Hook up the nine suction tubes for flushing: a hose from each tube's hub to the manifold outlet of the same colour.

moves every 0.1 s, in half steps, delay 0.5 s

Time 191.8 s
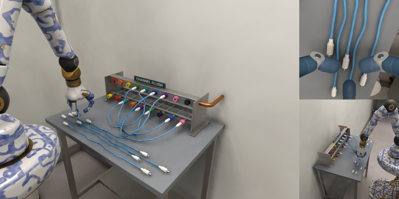C524 R416606459500599511416506447028t500478632i519511632m481511633e406475407

R441528553496486499500
R452526533500494500500
R474516514
hold
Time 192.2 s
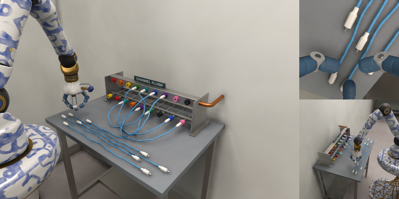C524 R408608473499600503433502426028t500478632i519511632m481511633e405481418

hold
hold
R497514497
R495528495500502500500
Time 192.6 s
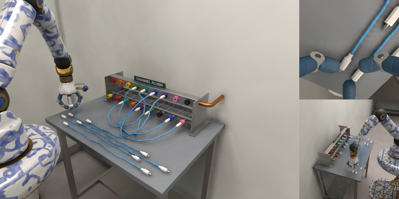C524 R397613483500600499441500420028t500478632i519511632m481511633e400489429

R495536495500504500500
R497540497
R499534498
R500524500
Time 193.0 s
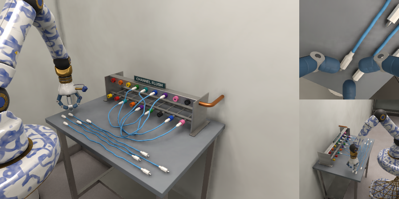C524 R396614483500600500440500420028t500478632i519511632m481511633e400489430

hold
hold
Rt500502500i498499500m502499500
Rt500504500i496498500m504498500
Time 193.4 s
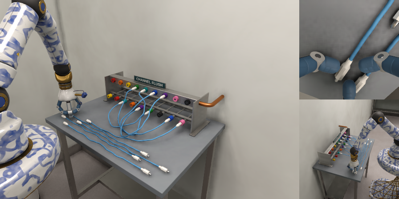C524 R395622482500600500439500421028t500478632i519511632m481511633e400493434

Rt500504500i496498500
Rt500504500i496498500m504498500
Rt500504500i496498500m504497500
Rt500499500i496498500m504497500
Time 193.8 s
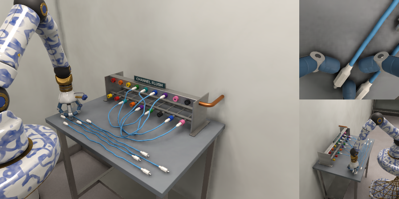C524 R395624482500600500439500421028t500478632i519511632m481511632e400495435

Ri496498500m499500500
R500502500i496497500
Ri496497500
Rt500501500i499499500m501499500
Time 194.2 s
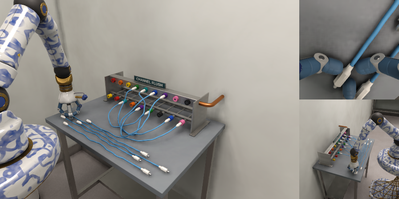C524 R395624482500600500439500421019t500483632i515509632m485509633e400495435

Rt500503499i497499498m505497498
Rt500505497i495497496m507496496
hold
Rt500505498m505496497
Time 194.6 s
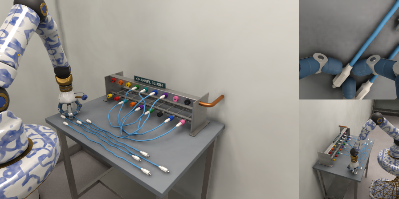C524 R395624482500600500439500421016t500482632i511506633m485509632e400495435

hold
Ri497497497
Rt500505498m504497498
R500496498t500506497i496496497m505496497
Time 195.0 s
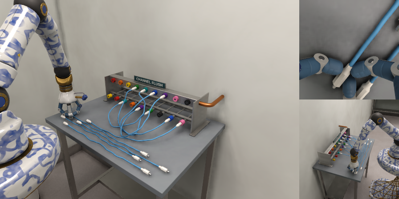C524 R395624482500600500439500421011t500483632i508506631m489507631e400495435

R502480500500502500500i495496497
R506460501500506500500t500507497
R511452505500516500500m505495497
R519454507500528500500
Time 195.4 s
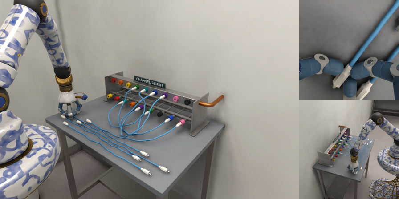C524 R395624482500600500439500421009t500483632i507505631m490507631e400495435

R526462511500536500500
R532472512500538500500
R534480513500538500500
R536484511500538498500
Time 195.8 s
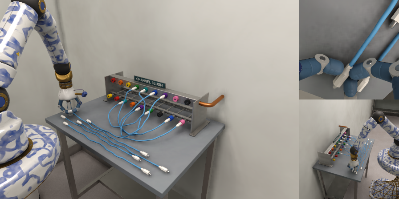C524 R396618482500600500436500423008t500484632i506505630m491507631e400492433

R536486511502538499500e496500499
R538490512502538500500
R538492512500538500500
R540492512500538500500
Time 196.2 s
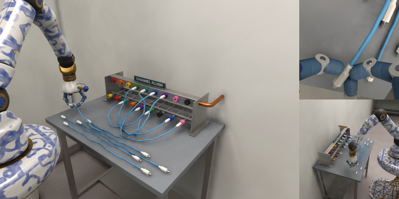C524 R402611485500600500418500442007t500484633i506505631m491507631e400489429

R538492512500538498500
R538494512502538499500
R538496512502536500500
R540496512502536500500
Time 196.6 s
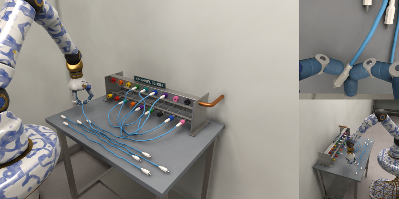C524 R410608487501600501405501468007t500484633i506505631m491507631e401489429

R540498512500538500500
R538500514500538498500
R538504514502538499500
R538506514502538500500
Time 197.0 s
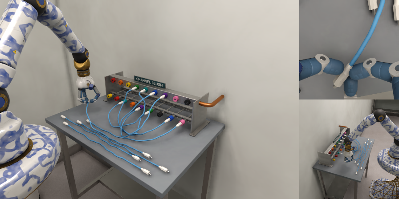C524 R419607490501600502400501497007t500484633i506505631m491507631e402490430

R537510518502536500500
R534514519502536500500
R534518521502538500500e502530525
R535522525502534499500e503534528
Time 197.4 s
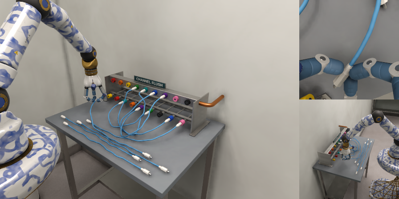C524 R427607493502600502403501525007t500484633i506505631m491507631e404493432

R534520529502522499500e513536524
R532514529502510500500e517534521
R520508517e511522513
Re503506503
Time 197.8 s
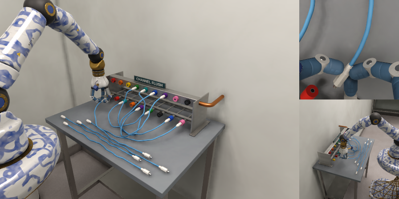C524 R435610497502600502414500551007t500484633i506505631m491507631e407497435

R500498500500500498500
hold
hold
R501500504500500502500
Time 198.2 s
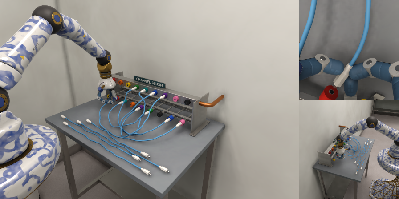C524 R442613503502600503422500563007t500484633i506505631m491507631e409505441

R502498509
R504498509
R504500507
R505500505
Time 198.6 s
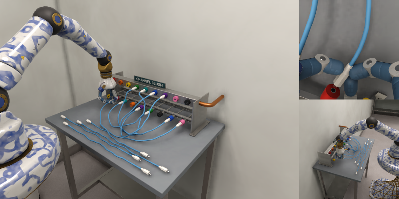C524 R442613503503600503422500563007t500484633i506505631m491507631e409506441

R505498503t500507496i495495496
hold
hold
hold
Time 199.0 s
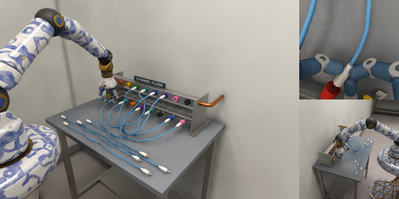C524 R443613505502600503422500563007t500484633i506505631m492507631e410507442

R505500505t500511493i490493492m509492492
R506500508t500517489i484489485m515488485
R510498511t500518488i483488483m516488484
R513498516i482488483m516487484
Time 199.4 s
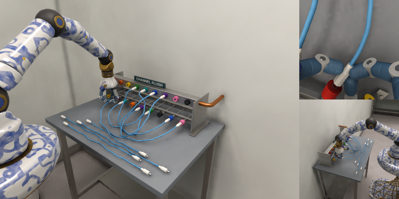C524 R443613505502600503422500563007t500484633i506505631m492507631e410508442

R516498518
R517498521m515487484
hold
hold
Rt500519487i480487480m515486482
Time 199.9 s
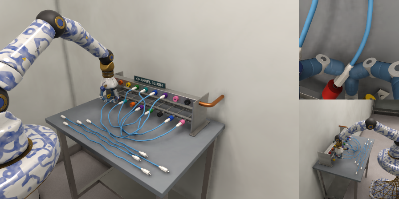C524 R444613505502600502422500563006t500485632i506505631m494507630e411509443

R513500514t500520486i479487479m516486481
R516500518m517486481
R519500523
hold
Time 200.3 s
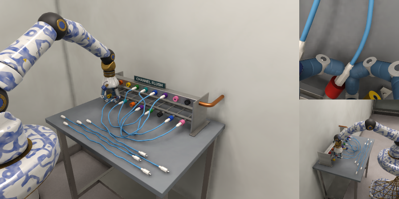C524 R445613507502600502423500563005t500485632i507505631m496507630e411511443

hold
hold
R511500513t500517489i480489483m511488485
R505500505t500514491i483491487m508490489
R499500498t500513492i485492489m506491491
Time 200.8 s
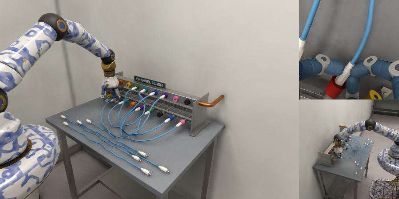C524 R445613507501600502423500563006t500485632i509505631m497507630e412511444

R496502493t500511493i487492491m505492492
R495502495t500510494i490493492m504492493
Rt500509495i492493494m504493494
Ri493493495m504493495
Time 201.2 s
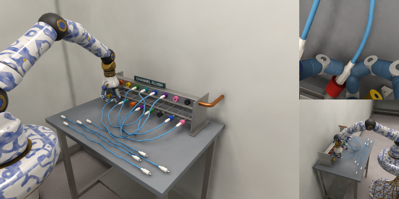C524 R445613507502600503423500563006t500485633i509505632m498507631e412511443

Ri494494495
Rt500506497i495495497m503495497
R497500495t500502499i498498499m501498499
Rt500499500i501500500m500501500
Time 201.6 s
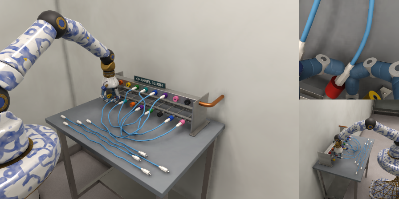C524 R445613506502600503422500563006t500485633i506505631m495508631e411509443

R496502493i501501500m499501500
R494500492t500498499i502501499
R494498492t500498499i503501499m498501499
R492492490t500495500i507503500m494503500
R486478480t500494500i510505501m490503501
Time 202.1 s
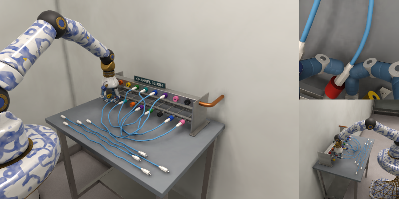C524 R445613506502600503422500563007t500484634i506506632m494508631e411509443

R481462470500504500500t500497500
R482446458500514500500i506502501m494500501
R487438451500526500500m497499501
R498440452500534502500t500501500
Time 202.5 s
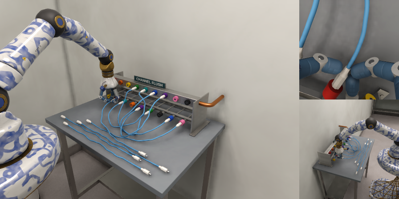C524 R444613505502600503422500563012t500481633i509507631m492509631e410508442

R504450458498538501500
R513456464498540500500m499500500
R517458465498538500500
R520462462500538502500
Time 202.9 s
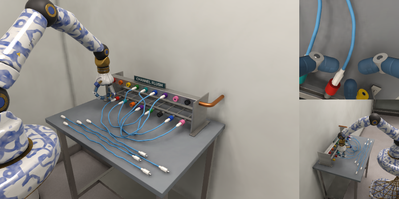C524 R440604497502600503427499568027t500477633i518511632m483512632e407499436

R524466461500538500500
R525472457500538500500
R526476455500538500500
R528482453500540500500e492486482
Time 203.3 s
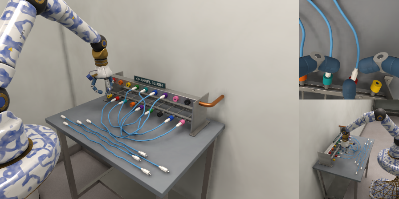C524 R441593489503600503449499586027t500478633i519511632m482511633e403489428

R529486452500540502500
R527490451500538502500
R529494450498538500500
R529496450498538500500
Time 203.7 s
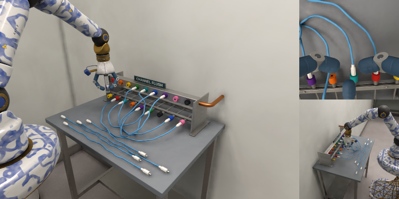C524 R447586480503600503476498597027t500478633i519511632m481511633e402484422

R529498452500538500500
R529500450500538500500
R529500450500538500500
R529500452500538500500
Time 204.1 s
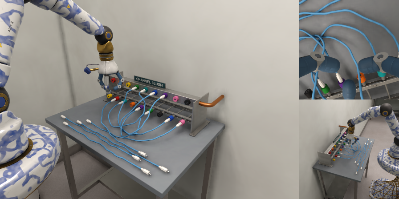C524 R453583469503600502506498600027t500478633i519511632m481511633e402480418

R529500452500538500500
R529498450500538500500
R529500450500538502500
R529502450500540502500
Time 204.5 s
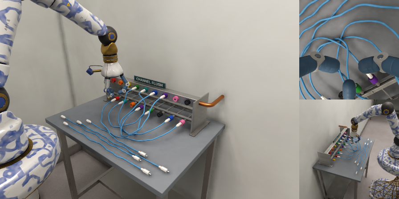C524 R459583458503600501534498594027t500478633i519511632m481511633e402479414

R529506452500540500500
R527510451500538500500e509504504
R527514451500538500500
R528520455500538500500
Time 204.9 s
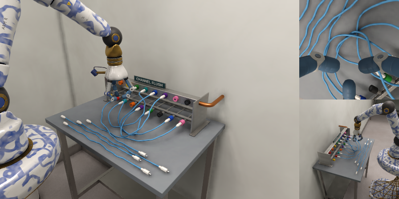C524 R465583447503600501560498580027t500478633i519511632m481511633e404477411

R525524457500538500500
R525530459500538500500
R522534460500538502500
R522538462501538502500
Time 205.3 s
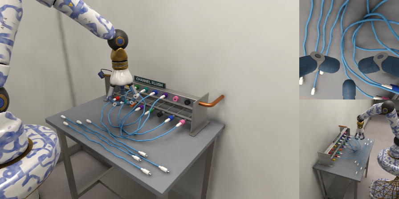C524 R471585436502600500581498559027t500478633i519511632m481511633e406477411

R521542466502538500500
R518542468500538500500
R519542466500538500500
R525548457500536500500
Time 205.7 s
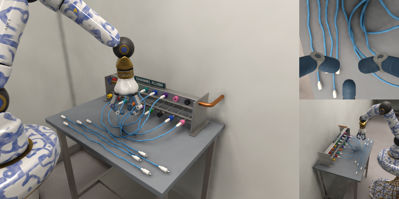C524 R477591427502600500594498533027t500478633i519511632m481511633e411480413

R530554448500532500500
R529548450500520500500e549532504
R525536457502508500500e542524498
R515518473e524512496
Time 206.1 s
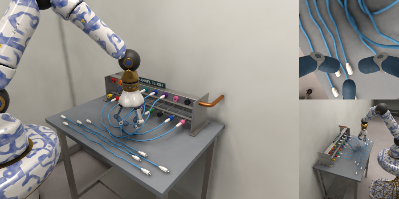C524 R481600419501600500600499504027t500478633i519511632m481511633e418484416

Re507502498
hold
hold
R500516500498502500500
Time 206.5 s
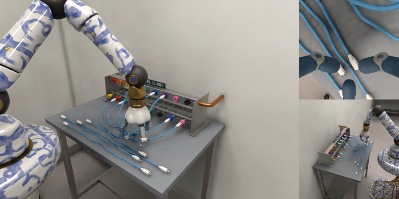C524 R487610409500600500599500485027t500478633i519511632m481511633e428491418

R499530498
R499538498500502500500
R499538498500502500500
R498532500
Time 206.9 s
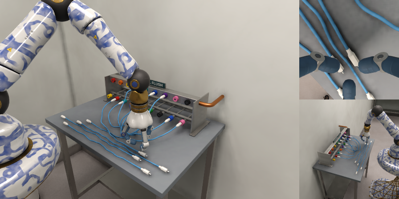C524 R488612407500600501599500485028t500478633i519511632m481511633e431493417

R501522502
R506512508
R511504513
R511504515
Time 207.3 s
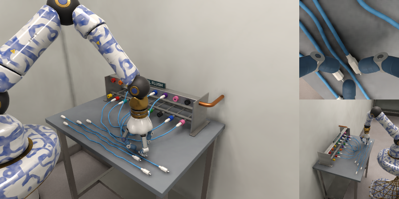C524 R488618406500600500599500483028t500478633i519511632m481511633e434496418

R508506510
R505506505
R501508502
R500508500i496498500m504499501
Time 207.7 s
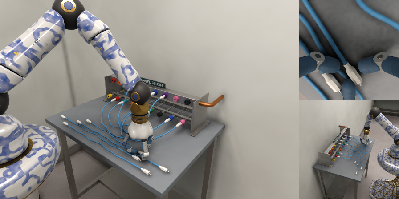C524 R489623407500600500599500483027t500478633i519511632m481511633e436499419

Rm501500501
Ri496498500m500501501
Ri496497500
Ri496497500
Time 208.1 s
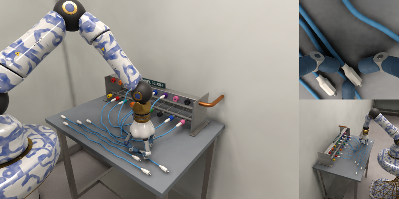C524 R490623409500600499599500483028t500478632i519511632m480510632e437500420

Ri496497500m499501501
Rt500500501i496498500
Ri496498500
Ri499500500
